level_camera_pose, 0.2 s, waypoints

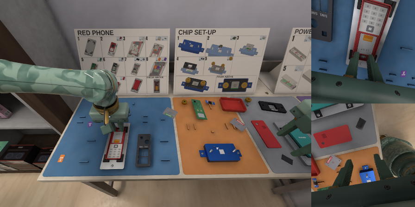R 378 334 155, 0 100 1, 0 1 -100, 48. L -143 411 248, 0 100 0, -100 0 -1, 20. Base. Head 0 48. Camera 447, 0 74 67, 100 0 0
R595583289500600501500501400048 L464603312500600500400500499020 B500500500 E500500

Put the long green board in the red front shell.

L464600312
